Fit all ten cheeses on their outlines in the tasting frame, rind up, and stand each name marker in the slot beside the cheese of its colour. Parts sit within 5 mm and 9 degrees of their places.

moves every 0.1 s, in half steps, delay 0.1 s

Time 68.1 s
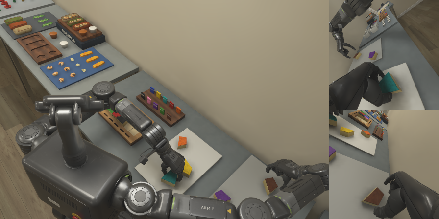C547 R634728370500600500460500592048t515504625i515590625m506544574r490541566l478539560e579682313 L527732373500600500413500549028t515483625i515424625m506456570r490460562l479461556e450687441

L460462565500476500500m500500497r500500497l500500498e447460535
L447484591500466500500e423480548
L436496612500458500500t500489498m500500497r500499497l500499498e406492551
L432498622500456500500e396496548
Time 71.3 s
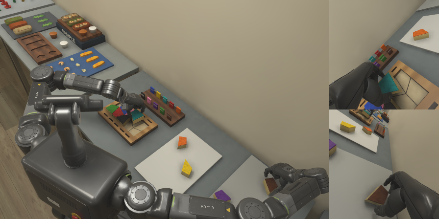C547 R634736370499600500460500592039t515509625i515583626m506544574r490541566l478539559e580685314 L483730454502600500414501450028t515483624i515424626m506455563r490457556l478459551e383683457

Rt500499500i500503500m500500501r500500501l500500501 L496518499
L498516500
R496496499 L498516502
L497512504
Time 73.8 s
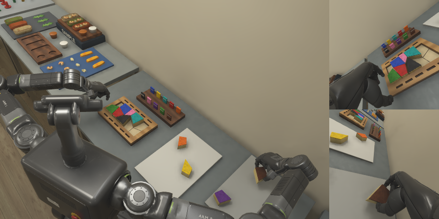C547 R618727378500600499470501596030t515516624i515576626m506544567r490540559l479540554e577684301 L436719463501600500433501426038t515490624i515417626m506456574r490460565l478461558e341681434

R367496570502526500500m500500497l500501498 L452500511500490502500r500500501
R367498570500526500500 L481500505
R367500570500526502500t501511498m500501498r500501499l500501499 L493500503
R367498572500526502500
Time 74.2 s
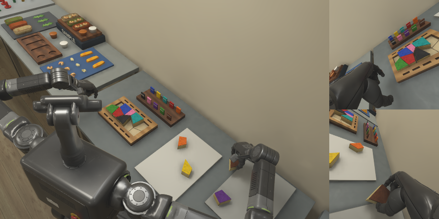C547 R593727391501600499487501599030t515516624i515576626m506544563r490541557l478541551e575685295 L424719465501600500439500421038t515490624i515417626m506456574r490460566l478461560e334683426

R367498570502528502500e517490549
R365498570502528502500t501511499r499501499e519484567
R367496568502528500500e520476586
R369498568500526500500
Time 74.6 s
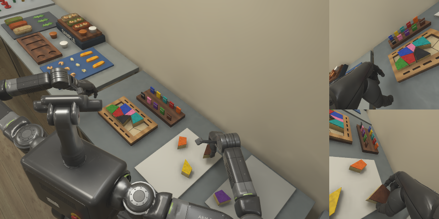C547 R567727405500600500505500600030t515516624i515576626m506545562r490542556l478542551e578683304 L424720465500600500439500421038t515490624i515417626m506456574r490460566l478461560e334683425

R371498569500528500500
R369498568500528502500
R369498568502528502500
R369498568502526502500e463474673
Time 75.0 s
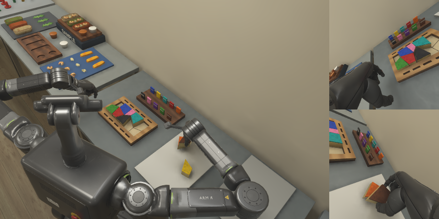C547 R542727418500600499522501597030t515516624i515576626m506545562r490543556l478542551e580679328 L424720465500600500439500421038t515490624i515417626m506456574r490460566l478461560e334683426

R369498568500526502500e445472674
R371496567500526500500e426474669
R367498566500528500500e408484665
R376498561500526500500e397490645
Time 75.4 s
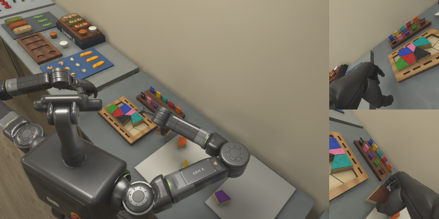C547 R517727432500600500539501592030t515516624i515576626m506545562r490543556l478542551e571674361 L424720465500600500439500421038t515490624i515417626m506456574r490460566l478461560e334683425

R385498556502524500500e396494621
R411504542502518500500e413498587
R444514526502510500500e442506552
R474522511
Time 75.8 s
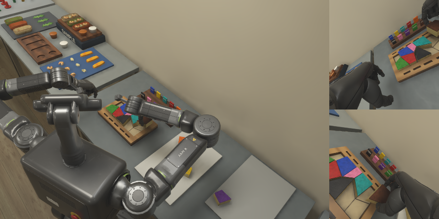C547 R494727444500600500553500585030t515516624i515576626m506545562r490543556l478542551e552672386 L424720466500600500439500421038t515490624i515417626m506456574r490460566l478461560e334683426

R492524503500502502500
R500518498
R502510498
hold
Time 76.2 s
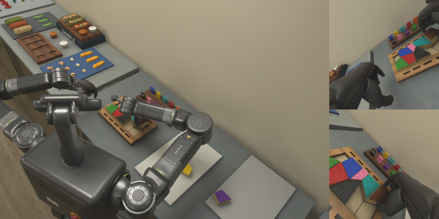C547 R491732445499600499555501583030t515516624i515576626m506545562r490543556l478542551e548675389 L424720465500600500439500421038t515490624i515417626m506456574r490460566l478461560e334683426

R500500498
hold
hold
hold
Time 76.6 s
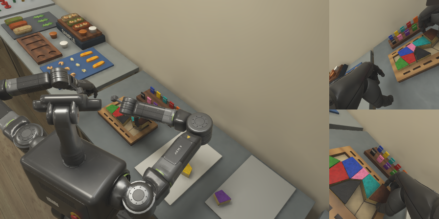C547 R491733445499600499555501583030t515516624i515576626m506545562r490543556l478542551e548675389 L424720465500600500439500421038t515490624i515417626m506456574r490460566l478461560e334683426

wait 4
R505498497 L505498497
hold
R505498497
hold
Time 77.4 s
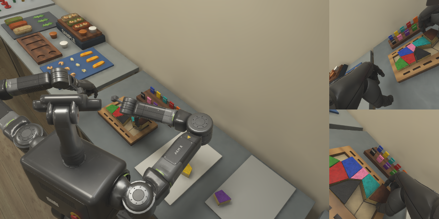C547 R491733445499600500555501583030t515516624i515576626m506545562r490543556l478542551e549675389 L425720465500600500439500421038t515490624i515417626m506456574r490460566l478461560e334683426

hold
R503494496
R503492496
R505488497498500502500
R505484495
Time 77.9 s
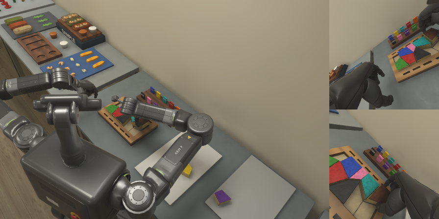C547 R492732445499600499555501583030t515516624i515576626m506545562r490543556l478542551e549675388 L425720465500600500439500421038t515490624i515417626m506456574r490460566l478461560e334683426

R507482495498500502500
R505482493498502502500
R505486495
R505490497500500502500
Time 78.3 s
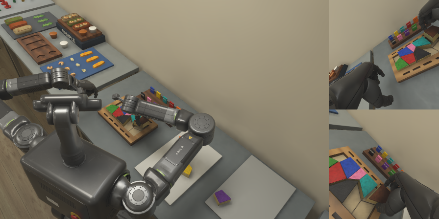C547 R492729444498600498555503583030t515516624i515576626m506545562r490543556l478542551e550674388 L425720465500600500439500421038t515490624i515417626m506456574r490460566l478461560e334683426

R502496498500500502500
R500500498
R500506498
R501508496
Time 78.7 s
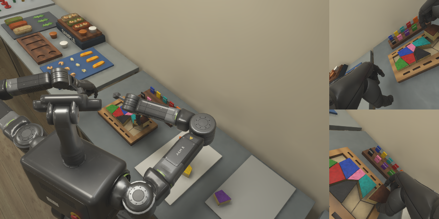C547 R493729444497600497556504583030t515516624i515576626m506545562r490543556l478542551e550674387 L425720465500600500439500421038t515490624i515417626m506456574r490460566l478461560e334683426

R500514498
R500516498
R500520500
R500518500
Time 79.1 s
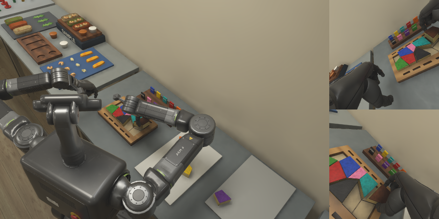C547 R493732444497600497556504583030t515516624i515576626m506545562r490543556l478542551e550675388 L425720465500600500439500421038t515490624i515417626m506456574r490460566l478461560e334683426

R502518498
R504514499e498502502
R504512499
R504510499
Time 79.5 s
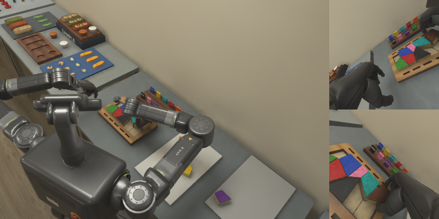C547 R493735445497600497556504583030t515516624i515576626m506545562r490543556l478542551e550677388 L425720465500600500439500421038t515490624i515417626m506456574r490460566l478461560e334683426

hold
L502496498
hold
hold
R503496496
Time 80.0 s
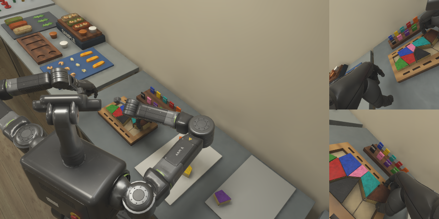C547 R493736445497600498556504583030t515516624i515575625m506545562r490543556l478542551e550677388 L425720465500600500439500421038t515490624i515417626m506456574r490460566l478461560e334683426

R503484496
R502464498
R500446498
R500448498
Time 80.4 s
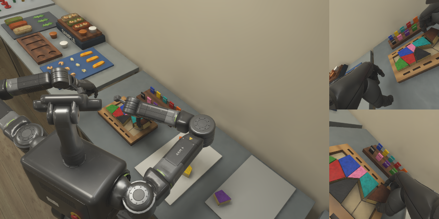C547 R493732445497600497556504583030t515516624i515576626m506545562r490543556l478542551e550676387 L425720465500600500439500421038t515490624i515417626m506456574r490460566l478461560e334683426

R500462498
R500482498
hold
hold
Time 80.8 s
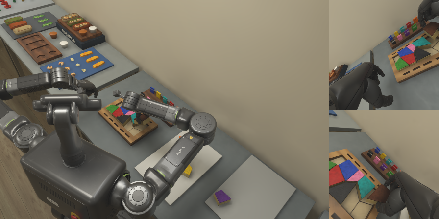C547 R493726445497600497556504583030t515516624i515576626m506545562r490543556l478542551e550673387 L425720465500600500439500421038t515490624i515417626m506456574r490460566l478461560e334683426

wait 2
R501498496504500503500
R501500496507500505500
R501502494512500512500
R501506494518498517500e527516478
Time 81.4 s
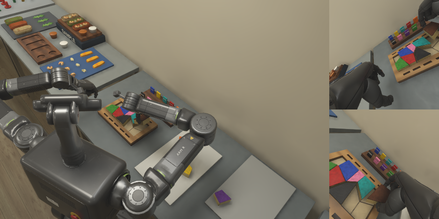C547 R493726445496600499556503583030t515516624i515576626m506545562r490543556l478542551e551673386 L425720465500600500439500421038t515490624i515417626m506456574r490460566l478461560e334683426

R503508492521498521500
R503510492521498521500
R501506494516500516500
R501504496511500510500
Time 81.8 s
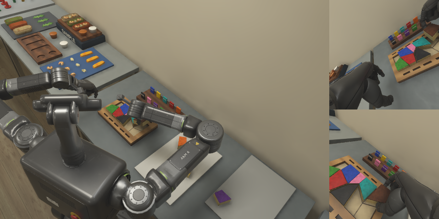C547 R493728444484598512555499584030t515516624i515576626m506545562r490543556l478542551e558677381 L425720465500600500439500421038t515490624i515417626m506456574r490460566l478461560e334683426

R500506498505500505500
R500514498
R500518498
R500520500
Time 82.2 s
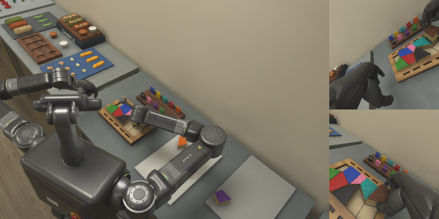C547 R492730444479596516555498584030t515516624i515576626m506545562r490543556l478542551e559681379 L425720465500600500439500421038t515490624i515417626m506456574r490460566l478461560e334683426

R500520500
R500520498
R502518498
R504516499
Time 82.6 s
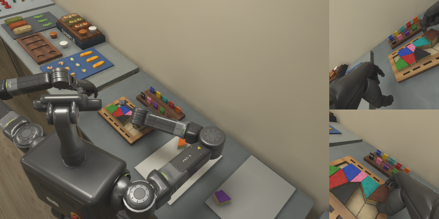C547 R492734445479596516555498584030t515516624i515576626m506545562r490543556l478542551e559683380 L425720465500600500439500421038t515490624i515417626m506456574r490460566l478461560e334683426

R504512499
R502508498e498500502
Re500496502
hold
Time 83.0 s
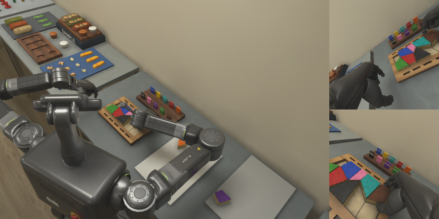C547 R492737445479596516555498584030t515516624i515576626m506545562r490543556l478542551e559685379 L425720465500600500439500421038t515490624i515417626m506456574r490460566l478461560e334683426

hold
hold
hold
Rt500505499i500495499
Rt501500500i500499500 L503498496
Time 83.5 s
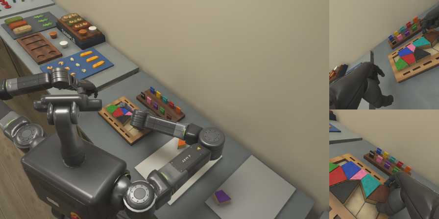C547 R492737445479596516555498584030t515516624i515576626m506545562r490543556l478542551e559684380 L425720465500600500439500421038t515490624i515417626m506456574r490460566l478461560e334683426

Rt500499500i500501500 L509500495500502500500
R502494498t500499500i500502500 L522502489500506500500
R502482498t500498500i500502500 L549504479500512500500
R503468496t500497500i500503500 L581504467500520500500
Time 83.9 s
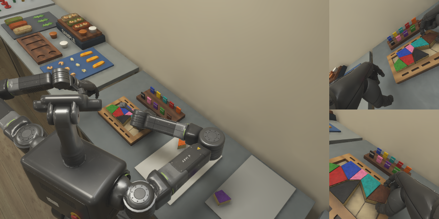C547 R492737445479596516555498584033t515514624i515578626m506545562r490543556l478542551e559684380 L427720464500600500437500422038t515490624i515417626m506456574r490460566l478461560e335683427

R508456489500494500500t500494500i500507500m500499504r500500503l501498502 L611506457500526500500e578484578
R519452478498484498500t500496500m500499506r500499503l500499503 L630506450500532500500e597482586
R541464455497464495500m500500506r500498507l501498506e553474429 L639506447500534500500e613482585
R560480434497444493500i500501500m500500506r500500504l500500504e573484387 L639506445500534500500e622488578
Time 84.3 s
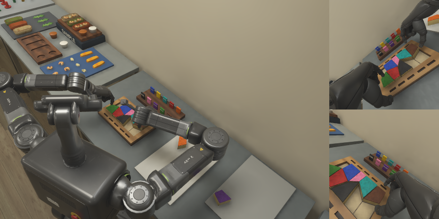C547 R494729442479597514549498587040t515509624i515584626m506544567r490542559l478541553e562681377 L448722456500600500424500435038t515490624i515417626m506456574r490460566l478461560e348681441

R577494412497428490500m500500505r500500504l500500502e582494350 L637506445500534500500e626492566
R583500401496420487500m500499504l500500502e572500334 L633508444500532500500e630494555
R580498402498422488500r500500502e551492338 L626506449502530498500e623496542
R575498410499426490500r500500502e533496353 L614506453500528498500e617498527
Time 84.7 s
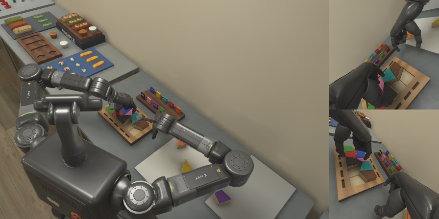C547 R509728425482598502504498600041t515508624i515585626m506543573r490541564l478540557e576679351 L475723446499600499411499454038t515490624i515417626m506456574r490460566l478461560e373678454

R571498415501428490500m500500501l501500501 L607506457500528498500
R568496417501430490500r500499501 L605504460500528498500
R571498413504428488500r500499501 L609504459500528498500
R574498407506426489500l500499501 L613504455500528498500
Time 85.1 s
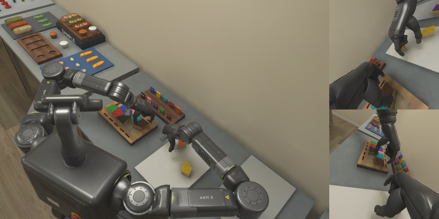C547 R523728409489599497458498591041t515508624i515585626m506543574r490541565l479540559e580679324 L497725438500600500404500471038t515490624i515417626m506456574r490460566l478461560e396679458

R578498404506422489500 L620506452500530498500e621504487
R576498406505424491500 L626506449500532498500e624506477
R566500416505430491500 L628506449500532498500e628508466
R547498438505448493500 L620506452500530498500e619512458
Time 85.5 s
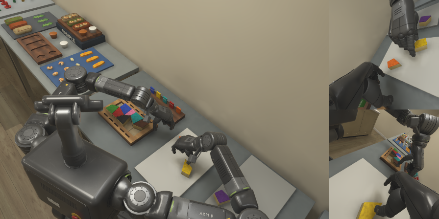C547 R539728391497600499420498561041t515508624i515585626m506543574r490540566l478539560e578683306 L521726429499600500400499491038t515490624i515417626m506456574r490460566l478461560e419680456

R528498461503468496500 L607506459500526498500
R510498483498486498500 L575504472500520498500
R501500494 L543502484500512498500
R496498499498498498500 L517500494
